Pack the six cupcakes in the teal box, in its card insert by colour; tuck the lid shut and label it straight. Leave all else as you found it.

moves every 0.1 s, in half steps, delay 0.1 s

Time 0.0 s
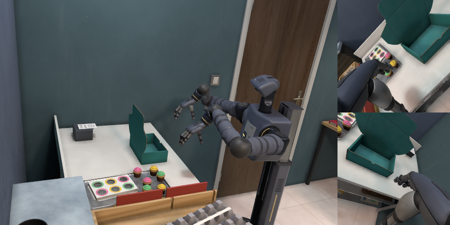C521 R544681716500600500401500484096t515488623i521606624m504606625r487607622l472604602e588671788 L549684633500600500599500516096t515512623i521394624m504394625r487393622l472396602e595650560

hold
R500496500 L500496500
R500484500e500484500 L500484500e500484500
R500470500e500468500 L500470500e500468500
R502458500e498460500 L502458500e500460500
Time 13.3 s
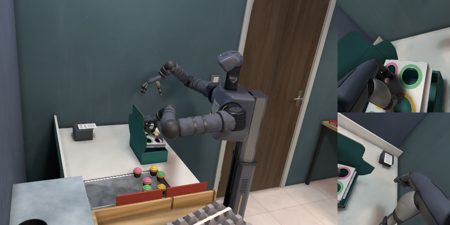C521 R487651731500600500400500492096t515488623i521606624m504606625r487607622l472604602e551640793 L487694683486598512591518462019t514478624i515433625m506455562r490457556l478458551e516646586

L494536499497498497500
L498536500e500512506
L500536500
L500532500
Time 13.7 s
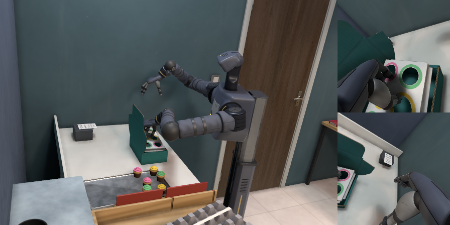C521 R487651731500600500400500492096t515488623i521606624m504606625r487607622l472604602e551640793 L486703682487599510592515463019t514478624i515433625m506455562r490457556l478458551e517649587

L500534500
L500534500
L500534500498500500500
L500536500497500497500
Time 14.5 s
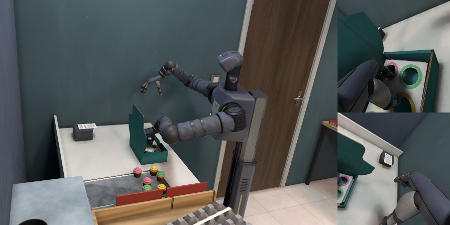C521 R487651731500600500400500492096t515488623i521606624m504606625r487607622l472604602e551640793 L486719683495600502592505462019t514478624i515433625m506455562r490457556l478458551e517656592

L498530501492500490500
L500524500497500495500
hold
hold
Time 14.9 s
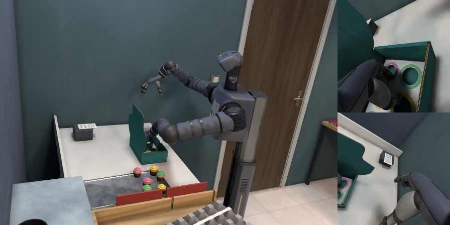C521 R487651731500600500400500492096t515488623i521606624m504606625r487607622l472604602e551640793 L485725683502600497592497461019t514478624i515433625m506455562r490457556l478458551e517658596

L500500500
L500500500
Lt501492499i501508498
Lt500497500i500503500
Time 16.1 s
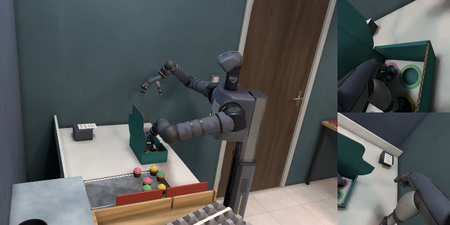C521 R487651731500600500400500492096t515488623i521606624m504606625r487607622l472604602e551640793 L485725683502600497592497461042t515493625i515415626m506457568r490458559l478459554e517658596

Lm500499505r500500502
Lr500500502l500500502
L500496500
L500480500r500500502
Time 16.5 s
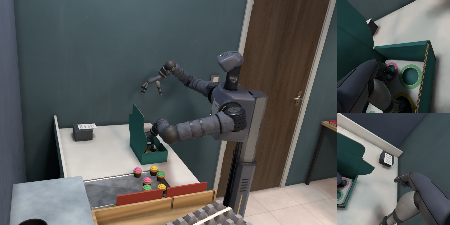C521 R487651731500600500400500492096t515488623i521606624m504606625r487607622l472604602e551640793 L485725683502600497592497461045t515494624i515413626m506456574r490459563l478461557e517658596

L501460496r500500502l501500502e493474494
L508446484498494500500e492466490
L517442465494486500500e495466480
L528448437492482500500r500501501e500468459
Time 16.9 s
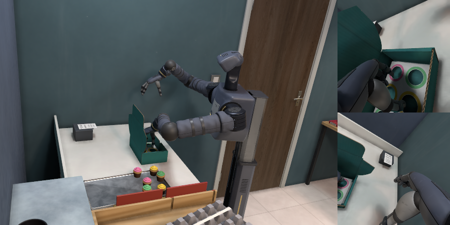C521 R486651731500600500400500492096t515488623i521606624m504606625r487607622l472604602e551640793 L487716681502600496593497464045t515494624i515413626m506456574r490459565l479461559e516653594

L535456412492480500500e507470440
L540464399490480499500e512470429
L542472393488480499500e517476432
L538478392485480500500e521480433
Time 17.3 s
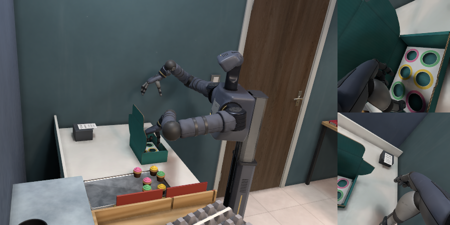C521 R487651731500600500400500492096t515488623i521606624m504606625r487607622l472604602e552640793 L494707661502599489598496479045t515494624i515413626m506456574r490460566l479461560e517646582

L535484393485482500500e526480432
L534492391485482500500e530480429
L533500389484484500500
L531508388481486501500
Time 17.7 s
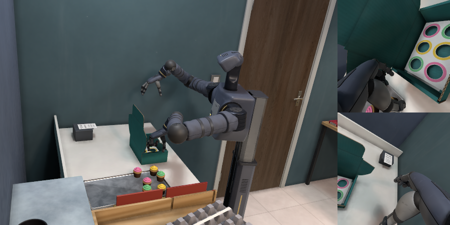C521 R487651731500600500400500492096t515488623i521606624m504606625r487607622l472604602e551640793 L502704637503598480600495493045t515494624i515413626m506456574r490460566l479461560e523642567

L530512390483486502500
L529518394483488504500e547492438
R502500500 L526522399481490503500
L519524424483490504500
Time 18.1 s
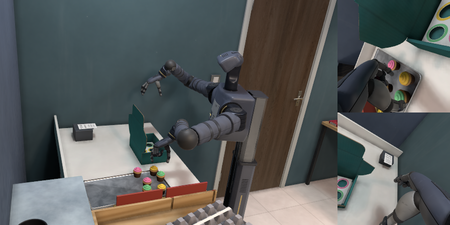C521 R487651731500600500400500492096t515488623i521606624m504606625r487607622l472604602e551641793 L509707613503595468600498503045t515494624i515413626m506456574r490460566l479461560e533641552

L514524454485492502500
L505516479491496502500
L500506494496498501500
hold
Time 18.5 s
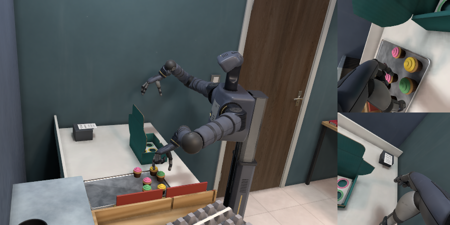C521 R487651731500600500400500492096t515488623i521606624m504606625r487607622l472604602e551641793 L511711604503592460600500508045t515494624i515413626m506456574r490460566l479461560e538643547

hold
L501512502t500496500i500503500
L500526502i500504500
L500532502t500496500
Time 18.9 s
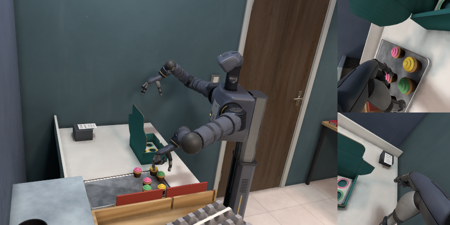C521 R487651731500600500400500492096t515488623i521606624m504606625r487607622l472604602e551641793 L511713604503591459600500508042t515492624i515414626m506456574r490460566l479461560e537643548

L500530502t500497500i501503500
L502528500t500499500i500501500
L500524500t500497500i500504500e497506505
L500514500t499500500i500499500
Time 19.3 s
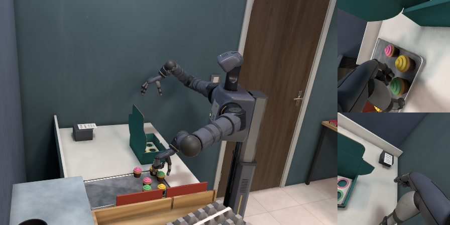C521 R487651731500600500400500492096t515488623i521606624m504606625r487607622l472604602e551641793 L511719604503591459600500508037t515489624i515418626m506456574r490460566l479461560e537647549

L500504500t500501500i500499500
Lt500501500
hold
Lt500496500i500504500
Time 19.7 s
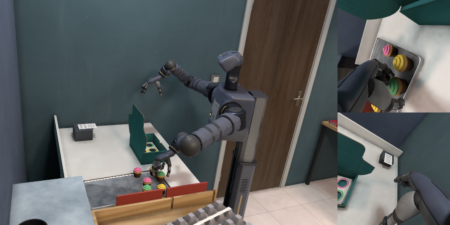C521 R487651731500600500400500492096t515488623i521606624m504606625r487607622l472604602e552640793 L511720604503591459600500508037t515489624i515417626m506456574r490460566l479461560e537648550

Lt500488500i500511500
Lt500495500i500504500m500500499r500500499l500500499
Lt500499500i500502500m500501500r501500500l500501500
Lt500500499i500504500
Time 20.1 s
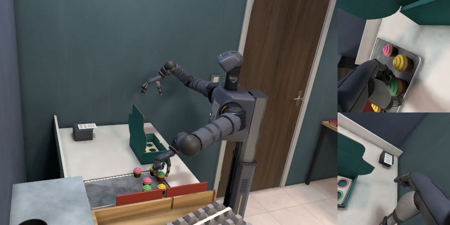C521 R487651731500600500400500492096t515488623i521606624m504606625r487607622l472604602e552640793 L511720604503591459600500508028t515483625i515423626m506456574r490460566l479461559e537648550

Lt500496499i500507499m500500498r500500498l500500499
L500496500m500500497r499500497l501499498
L500480500t500495500m500500497l501500497
L500460502m500500497r500500497l501500497
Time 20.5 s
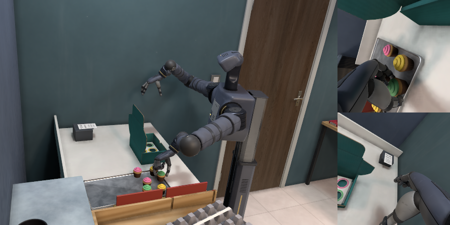C521 R487651731500600500400500492096t515488623i521606624m504606625r487607622l472604602e552640793 L511720604503591459600500508026t515483624i515426625m506457572r490460564l479461558e537647550

L498442514500506498500r500499498
L496432530499514498500i501504500r500499498l500499499
L490436557499520498500i501505500m500500499l500499499e464462536
L483444584500522498500
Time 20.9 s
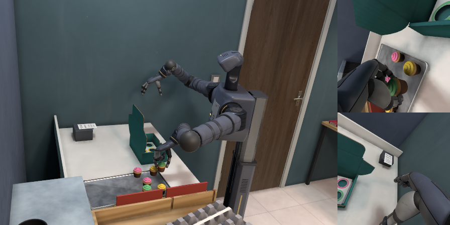C521 R487651731500600500400500492096t515488623i521606624m504606625r487607622l472604602e552640793 L510707609501591459600499501024t515481624i515427625m506457569r490459561l479460555e536642550

L475454599500522502500t500495499
L474464603501522504500
L472472602502522507500e454486577
L466480601502522507500i500505499e461488581
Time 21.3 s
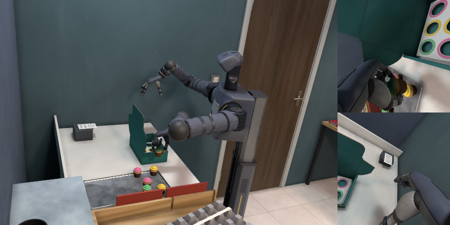C521 R487651732500600500400500492096t515488623i521606624m504606625r487607622l472604602e552640793 L505698628494591459599500486023t515480624i515428626m506457569r490459561l479460555e524637565

L459498597502524507500e469494573
L452518591503524505500
L451546572500522500500
L452568550499520496500
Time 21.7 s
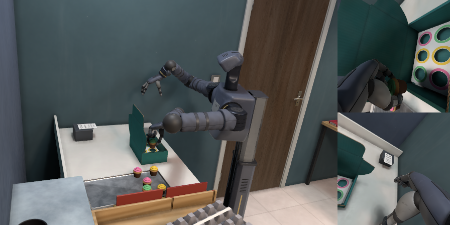C521 R487651732500600500400500492096t515488623i521606624m504606625r487607622l472604602e552640793 L494698651483591463594504467022t515480624i515429625m506457568r490459561l479460555e517636581

L466568527500516494500
L483550508499512496500
L496528501500506498500
hold
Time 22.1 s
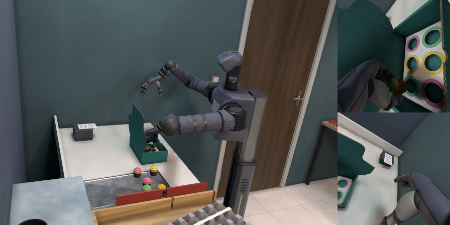C521 R487651731500600500400500492096t515488623i521606624m504606625r487607622l472604602e552640793 L488711657483591463590500457022t515480624i515429625m506457568r490459561l479460555e516643586

L500502498
hold
hold
hold
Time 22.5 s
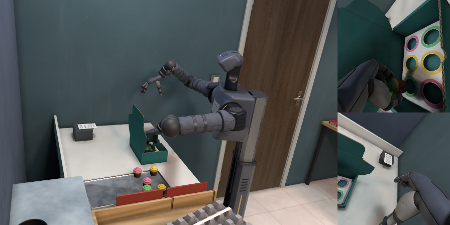C521 R487651731500600500400500492096t515488623i521606624m504606625r487607622l472604602e552640793 L488712657483591463590500457022t515480624i515429625m506457568r490459561l479460555e516644586

L501512504e498500508
L502526507
L502530507
L501528502
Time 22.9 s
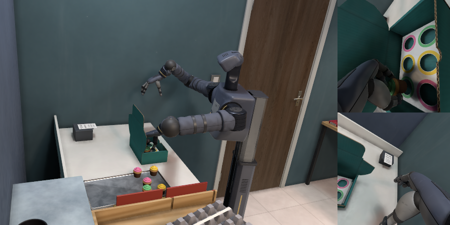C521 R487651731500600500400500492096t515488623i521606624m504606625r487607622l472604602e552640793 L489715658483591463590500457021t515480624i515429625m506457568r490459561l479460555e516645587

L500526500
L500522498
L500512500
hold
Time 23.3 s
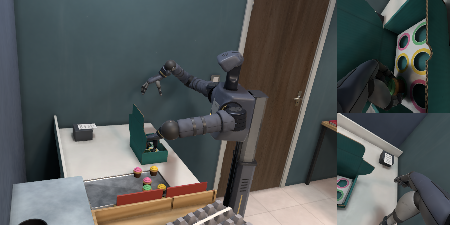C521 R487651731500600500400500492096t515488623i521606624m504606625r487607622l472604602e552640793 L489720658483591463590500457021t515479624i515429625m506457568r490459561l479460555e516648588

L500500500
hold
Lt500497500i500502500
Lt500499500i500501500
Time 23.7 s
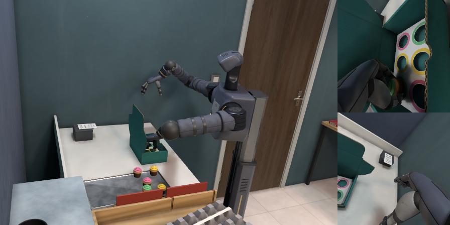C521 R487651732500600500400500492096t515488623i521606624m504606625r487607622l472604602e552640793 L488721658483591463590500457021t515479624i515430625m506457568r490459561l479460555e516649588

Lt500501500i500499500
Lt500503500i500498500
Lt500504500i500497500
Lt500505500i500496500
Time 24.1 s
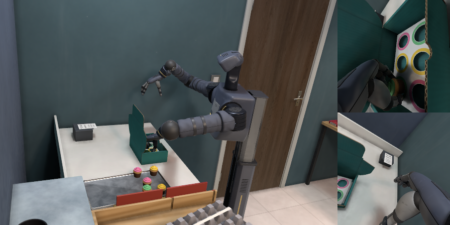C521 R487651731500600500400500492096t515488623i521606624m504606625r487607622l472604602e552640793 L488721658483591464590500457023t515481624i515428625m506457568r490459561l479460555e516649588

Lt500508500i500491500m500500503r500500502l500500502
Lt500506500i500492500m500500504
Lm500500504r500500502
Lm500500503r500500502l500500502
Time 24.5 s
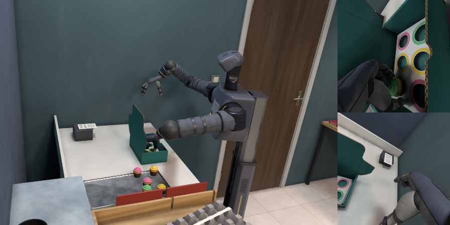C521 R487651731500600500400500492096t515488623i521606624m504606625r487607622l472604602e552640793 L488721658483591463590500457036t515489624i515419626m506457572r490459563l478460557e516649588

L500496500i500499500r500500502
L500476500r500500502
L502454499r500500502
L509434490498500501500l500501501e497458489
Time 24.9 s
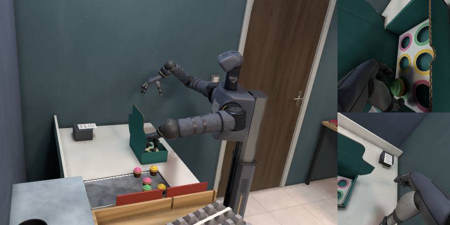C521 R487651731500600500400500492096t515488623i521606624m504606625r487607622l472604602e552640793 L488717658482591464590500457037t515490624i515417625m506457574r490459565l478460558e516648588

L517426475495502505500e499448479
L533442442494502507500e510456453
L550466410494500507500l501500501e523472425
L551490389495500505500e537486404
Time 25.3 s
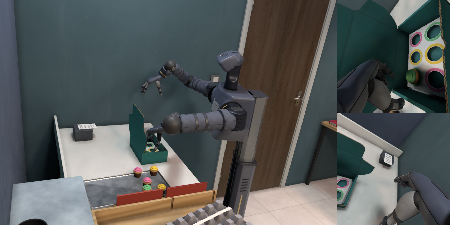C521 R487652732500600500400500492096t515488623i521606624m504606625r487607622l472604602e552640793 L494704649478589461590502456037t515490624i515417625m506457574r490459566l478461559e517638581

L541506380e552490394
L527514379499498498500e567488385
L512514379499496496500e581484386
L498514378501494494500e596486390
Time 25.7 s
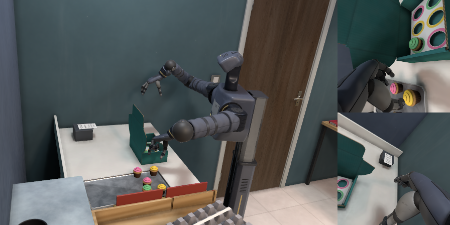C521 R487651731500600500400500492096t515488623i521606624m504606625r487607622l472604602e551641793 L501705623478589459590502457037t515490624i515417625m506457574r490459566l479461560e528635558

L486512379504492493500e605486403
L473514380503492495500e606492418
L467514388505492497500e594496439
L470516416505494497500e565498463
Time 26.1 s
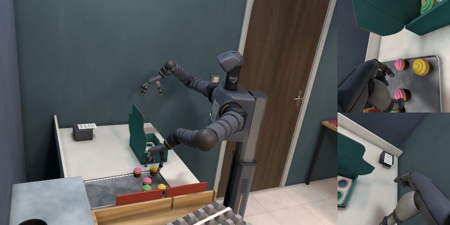C521 R487651731500600500400500492096t515488623i521606624m504606625r487607622l472604602e552640793 L498708596484590460592500462037t515490624i515417625m506457574r490459566l479461560e550633537

L477518445502494499500e536504480
L486512474e515506491
L496504493e502498499
hold
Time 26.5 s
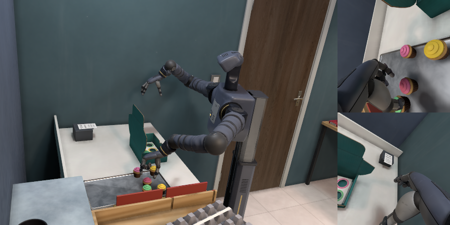C521 R487651731500600500400500492096t515488623i521606624m504606625r487607622l472604602e552640793 L494711586486591462594500465037t515490624i515417625m506457574r490459566l479461560e560633531

hold
L502514500
L502526500
L500530500
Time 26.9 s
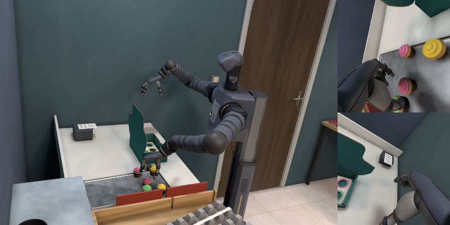C521 R487651731500600500400500492096t515488623i521606624m504606625r487607622l472604602e552640793 L494713586486591462594500465037t515490624i515417625m506457574r490459566l479461560e560633532

L500530500
L500528500502500500500
L500524500
L500514500
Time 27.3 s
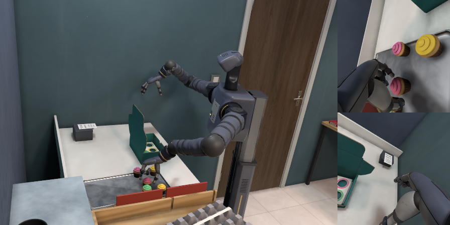C521 R487651731500600500400500492096t515488623i521606624m504606625r487607622l472604602e552640793 L494719586486591462594500465037t515490624i515417625m506457574r490459566l479461560e558636532

hold
hold
Lt500495500i500504500
Lt500488500i500511500
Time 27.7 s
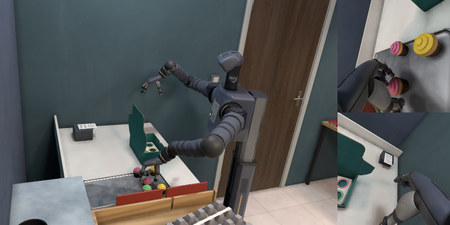C521 R487651731500600500400500492096t515488623i521606624m504606625r487607622l472604602e552640793 L494720586486591462594500465037t515490624i515417625m506457574r490459566l479461560e558637533

Lt500495500i500504500m500500499r500500499l500500499
Li500502500m500500501r500501500l500500499
Lt501500500i500504499
Lt500497500i500506499m500500498r500500498l500500499
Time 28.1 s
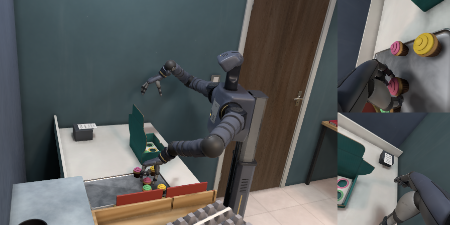C521 R487651731500600500400500492096t515488623i521606624m504606625r487607622l472604602e552640793 L494720586486592462594500465028t515483624i515423626m506457574r490460566l479461559e558637533

L500496500r500500497l500500498
L500480500t500496500i501504500m500500497r500500497l500500497
L503460505500502500500t500495500m500500497r500500497
L510448525500516500500r500499498l500499498
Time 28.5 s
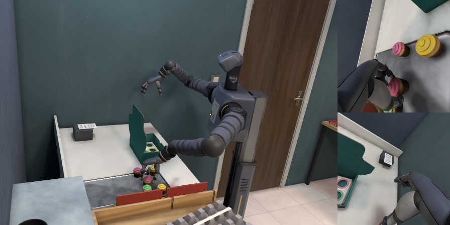C521 R487651731500600500400500492096t515488623i521606624m504606625r487607622l472604602e552640793 L494717586486592462594500465027t515483624i515426625m506457571r490460563l479461557e558636532

Re500502500 L516444550500532500500i500505499m500500498e509470496
L520448575502538500500e491470504
L523454595502536500500e466476518
L523460605500534498500e447478530
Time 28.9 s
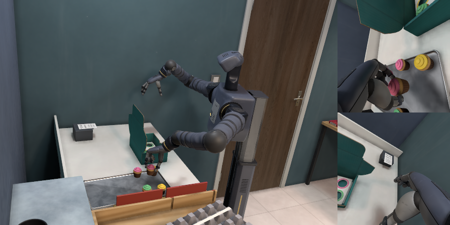C521 R487651731500600500400500492096t515488623i521606624m504606625r487607622l472604602e552640793 L497706599477592467583501444026t515482625i515427625m506457569r490459561l478460555e559631532

L520466608499532498500e431478544
L511472610498532500500e425480553
L502476612498534500500e422478565
L490480613499534498500e423476575
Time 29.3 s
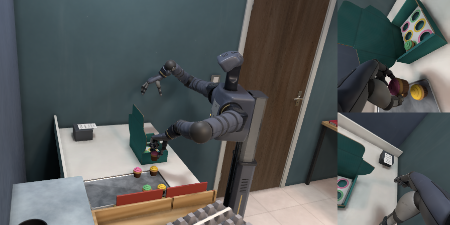C521 R487651731500600500400500492096t515488623i521606624m504606625r487607622l472604602e551641793 L500699623470591473567499425025t515482625i515427625m506457569r490459561l478460555e545626541

L478486612499532498500t500495499m500499499r500499499e427474585
L468496609499532498500e434480588
L461502606498532500500e442488588
L455510602498530500500e450498584
